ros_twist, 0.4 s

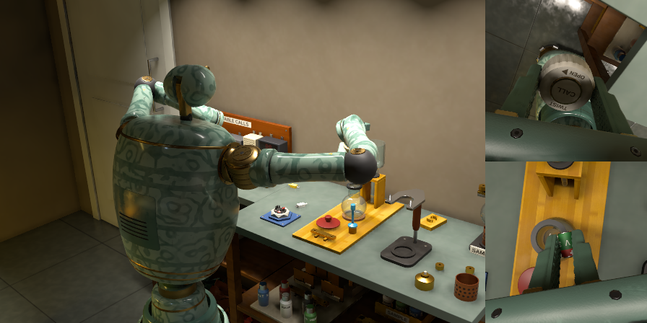R 543 -360 194, 50 8 -86, 27 -96 7, 14. L 392 168 126, 0 0 -100, 15 -99 -1, 52. Base. Camera -1014 -1181 929, 71 61 -37, 64 -77 -5

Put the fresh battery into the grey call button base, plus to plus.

right_twist: {linear: {x: -0.141, y: 0.240, z: -0.039}, angular: {x: 0.05, y: 0.04, z: 1.37}}
right_gripper: {position: 0.000}
left_twist: {linear: {x: 0.000, y: 0.000, z: 0.000}, angular: {x: 0.00, y: 0.00, z: 0.00}}
left_gripper: {position: 0.042}
cmd_vel: {linear: {x: 0.000, y: 0.000}, angular: {z: 0.000}}
